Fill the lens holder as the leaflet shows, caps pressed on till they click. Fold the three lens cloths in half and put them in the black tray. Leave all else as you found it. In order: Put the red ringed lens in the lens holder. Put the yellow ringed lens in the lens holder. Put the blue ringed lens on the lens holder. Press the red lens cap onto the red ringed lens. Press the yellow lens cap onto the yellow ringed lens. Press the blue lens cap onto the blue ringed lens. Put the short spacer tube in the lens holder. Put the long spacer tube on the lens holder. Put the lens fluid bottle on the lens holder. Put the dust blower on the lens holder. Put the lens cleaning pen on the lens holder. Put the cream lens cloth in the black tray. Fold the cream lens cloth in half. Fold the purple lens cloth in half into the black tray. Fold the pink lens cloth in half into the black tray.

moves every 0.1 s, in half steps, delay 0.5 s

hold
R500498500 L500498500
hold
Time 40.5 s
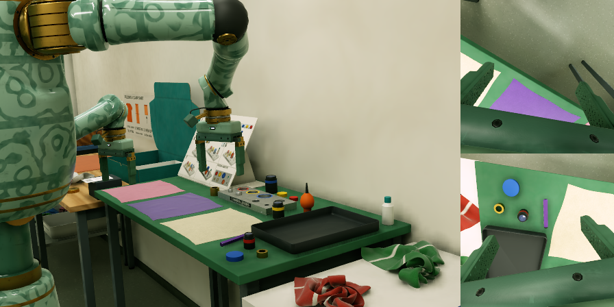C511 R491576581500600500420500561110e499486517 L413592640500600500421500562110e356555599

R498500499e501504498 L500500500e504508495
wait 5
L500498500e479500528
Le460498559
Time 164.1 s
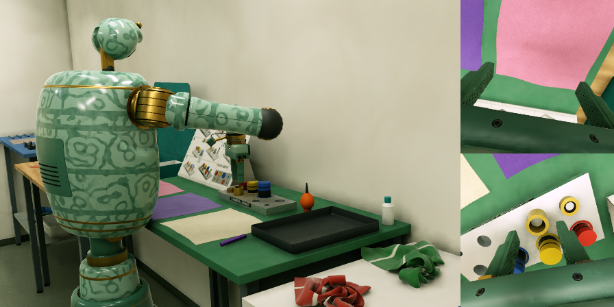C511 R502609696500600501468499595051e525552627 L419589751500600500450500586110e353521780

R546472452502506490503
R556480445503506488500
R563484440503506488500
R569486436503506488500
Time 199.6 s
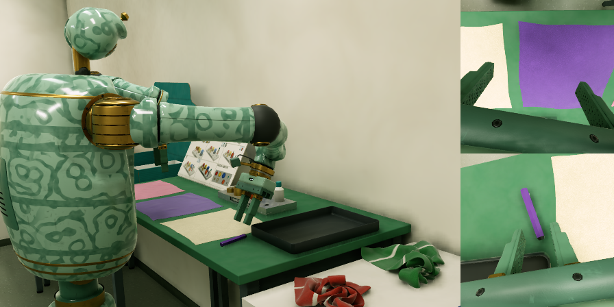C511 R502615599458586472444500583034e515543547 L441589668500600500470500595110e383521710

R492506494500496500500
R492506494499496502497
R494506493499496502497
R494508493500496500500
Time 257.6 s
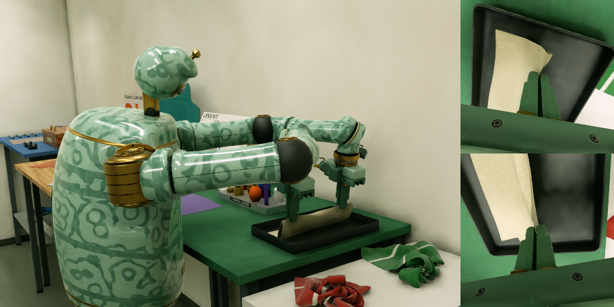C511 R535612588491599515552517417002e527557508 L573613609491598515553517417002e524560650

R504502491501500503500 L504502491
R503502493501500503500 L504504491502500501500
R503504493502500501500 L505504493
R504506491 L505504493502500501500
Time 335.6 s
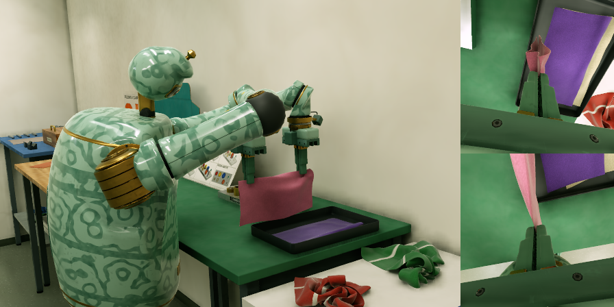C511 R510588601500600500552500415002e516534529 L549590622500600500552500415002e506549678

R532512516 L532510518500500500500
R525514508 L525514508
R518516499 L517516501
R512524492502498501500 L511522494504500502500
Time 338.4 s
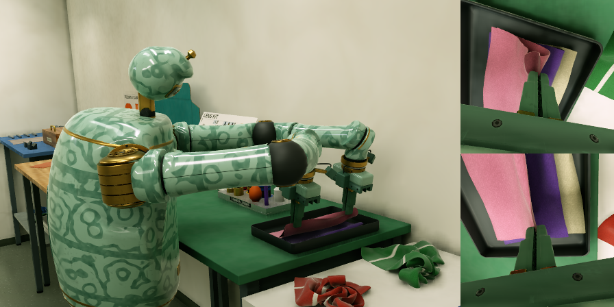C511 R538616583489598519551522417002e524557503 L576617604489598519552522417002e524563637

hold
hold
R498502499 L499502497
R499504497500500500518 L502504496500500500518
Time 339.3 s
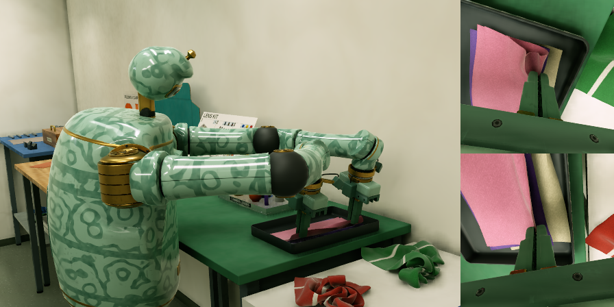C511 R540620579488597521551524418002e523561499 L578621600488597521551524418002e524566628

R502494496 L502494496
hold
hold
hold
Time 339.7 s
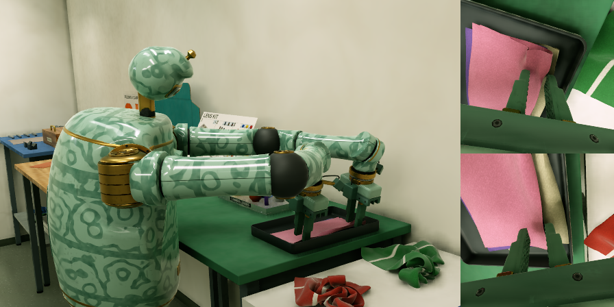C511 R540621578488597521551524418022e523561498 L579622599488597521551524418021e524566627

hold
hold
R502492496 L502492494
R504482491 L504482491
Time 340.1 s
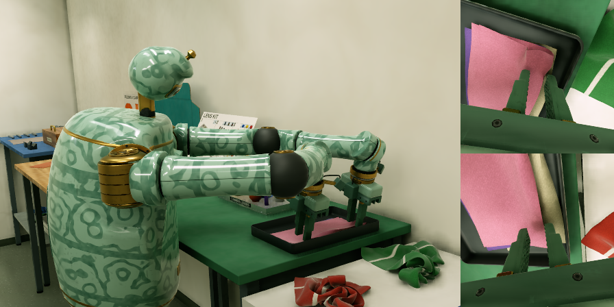C511 R541620578488597521551524418022e523561498 L579621599488597521551524418021e524566626

R505468489 L502468490
R503456493500500500505 L501456492500500500505
R498452499 L499452497
R494454504498500499509 L494454504498502499510
R486460513494500498500 L487458514497502497500
R478464521494500498504 L477464523495500496504
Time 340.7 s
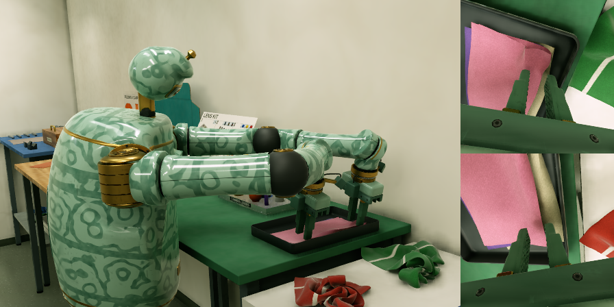C511 R542618576488597521551524418022e523558497 L580619598488597521551525418021e524564623

R477474523496500498500 L475476524
R480486517 L480486517496500500500
R488494508498500499500 L488494508497500501500
R497498503
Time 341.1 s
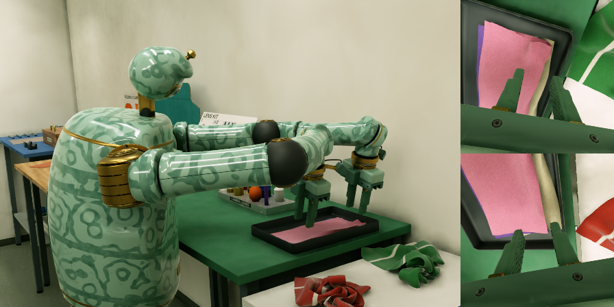C511 R541608577488597520551523417036e523552498 L579609597488597520551523417036e525558628

hold
hold
R493490495500500500504 L489488500498500499505
R487482490498500499514 L476476501499500497516
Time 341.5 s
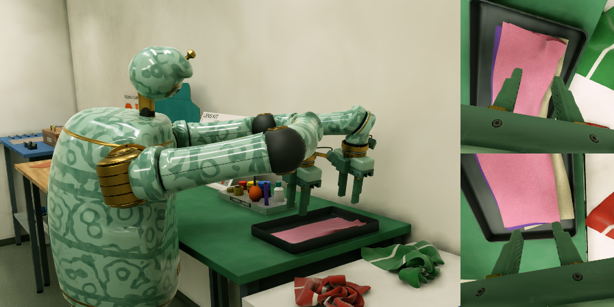C511 R537603581489598518551521417040e523549501 L575604602490598517551520417040e524557638

R477472484497500497500 L460460503497500497500
R471464477495500496510 L445452501493500497512
R468460473494500498500 L436448501493500497500
R466460473494500498510 L429450503493500497512
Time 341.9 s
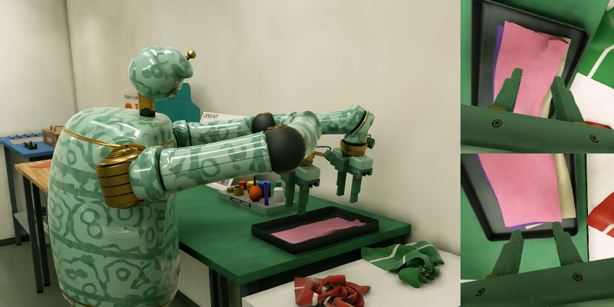C511 R537603581490598517552520417040e523549501 L575604602490598517551520417040e524556639

R465462470493498497500 L428456502493500497500
R463464469493498497509 L428460502493500497506
R463466469494500498500 L425464503494498499500
R462468467494500498506 L423468502496498500505
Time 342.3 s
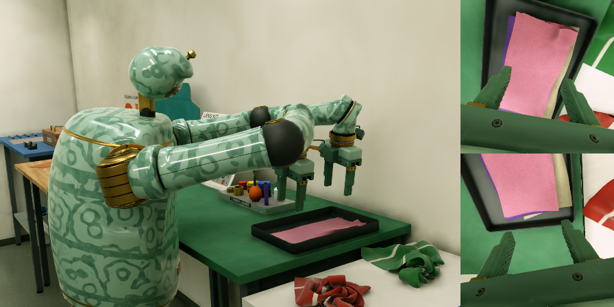C511 R532597577492599515552517416064e521543497 L565596602493599514552515416068e521549650

R462470467494500498500 L423470502496500498500
R460472466494500498507e487484475 L421470501496500498506
R460472466494500498500e488486477 L419472502496500500500
R461474464494500498506 L417476502496500500505
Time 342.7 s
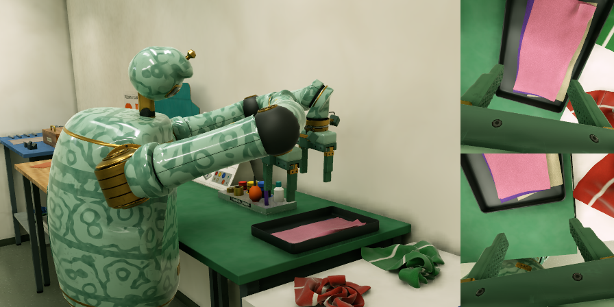C511 R524589570494599510553511416083e518537492 L550586603496600509552509415086e515543662

R461474464494500498500 L416478503496500498500
R459476463494500498506 L416480503496500498505
R459478463494500498500 L417484502496500500500
R463482465 L421488501496500500503
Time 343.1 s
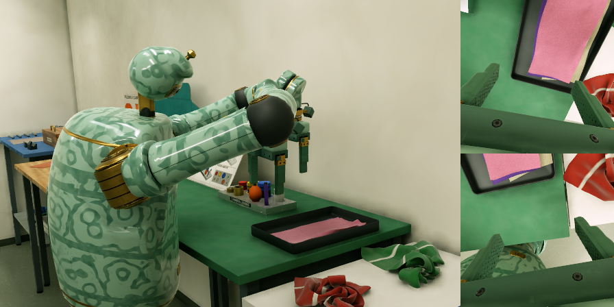C511 R516582563497600506553507415096e515533486 L533580604498600506553506415097e509536669

R470488472496500498500 L438494502496500498500
R480492481 L458496502
R491494492 L478498501
hold
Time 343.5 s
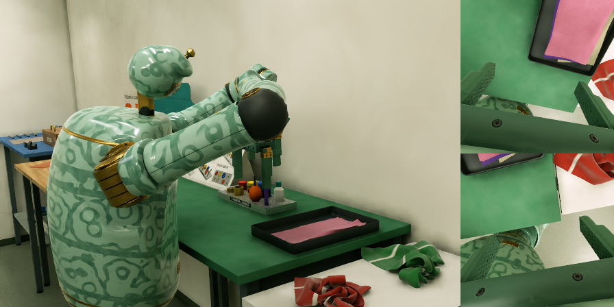C511 R507577555499600503553503415108e511529480 L515576605500600503553502415107e502531675

L499498497499500502500
hold
L500500500
hold
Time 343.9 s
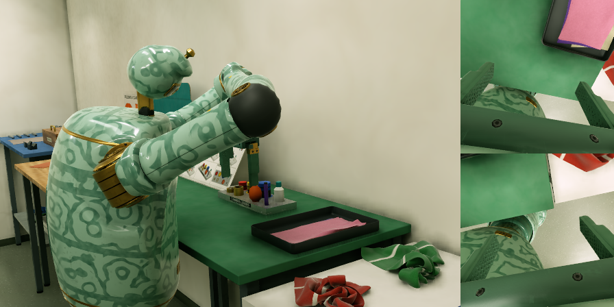C511 R501574550500600501553500415108e509527477 L503574606501600501553500415110e499529678

hold
hold
hold
hold
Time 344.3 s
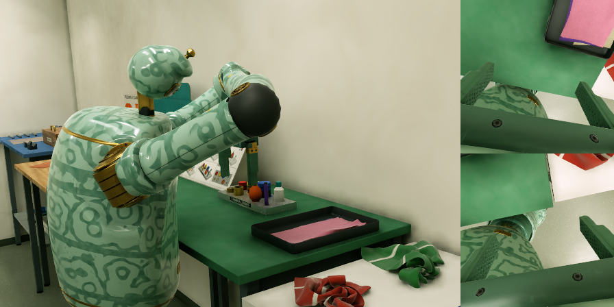C511 R501574549500600501553500415108e509527477 L503574606500600500553500415110e499529677

hold
hold
hold
hold
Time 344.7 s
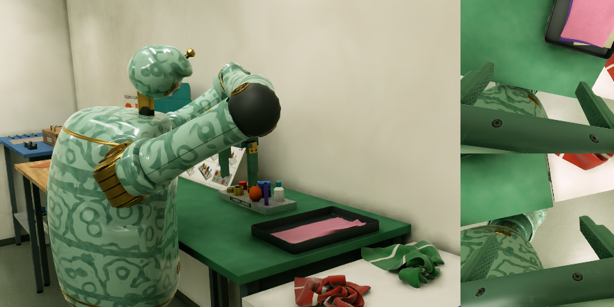C511 R501574549500600501553500415108e509527477 L503574606500600500553500415110e499530678

hold
hold
hold
hold
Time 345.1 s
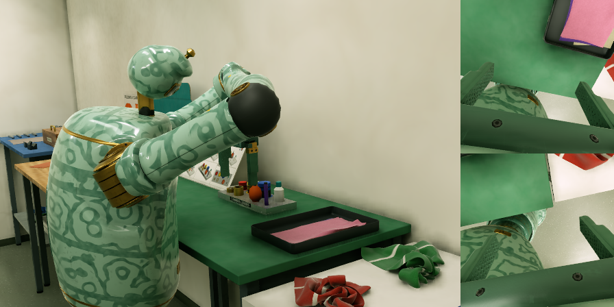C511 R501574549500600501553500415108e509527477 L503574606500600500553500415110e499530677

done
